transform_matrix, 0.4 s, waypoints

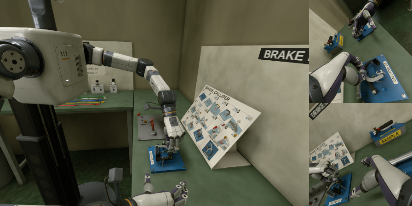R 538 -265 84, 18 91 -36, 98 -20 0, 96, tips 15 -12 123, 21 106 124, 4 106 125, -13 107 122, -28 104 102. L 562 -81 66, 1 1 -100, -36 93 0, 12, tips 16 -34 124, 24 -60 125, 6 -62 126, -10 -41 57, -21 -41 52. Base. Camera 520 -575 474, -6 93 -37, 100 8 2
right matrix: 0.069 0.981 0.183 0.538 0.358 -0.196 0.913 -0.265 0.931 0.002 -0.364 0.084; gripper: 0.096; thumb: 0.015 -0.012 0.123; index: 0.021 0.106 0.124; middle: 0.004 0.106 0.125; ring: -0.013 0.107 0.122; little: -0.028 0.104 0.102
left matrix: -0.933 -0.360 0.006 0.562 -0.360 0.933 0.007 -0.081 -0.008 0.004 -1.000 0.066; gripper: 0.012; thumb: 0.016 -0.034 0.124; index: 0.024 -0.060 0.125; middle: 0.006 -0.062 0.126; ring: -0.010 -0.041 0.057; little: -0.021 -0.041 0.052
base: 0.000 0.000 0.000

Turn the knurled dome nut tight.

right matrix: 0.069 0.981 0.183 0.538 0.358 -0.196 0.913 -0.264 0.931 0.002 -0.364 0.084
left matrix: -0.991 0.135 0.004 0.564 0.135 0.991 -0.003 -0.080 -0.005 -0.002 -1.000 0.066; gripper: 0.000; thumb: 0.015 -0.043 0.121; index: 0.023 -0.054 0.123; middle: 0.006 -0.055 0.123; ring: -0.010 -0.044 0.055; little: -0.022 -0.042 0.050
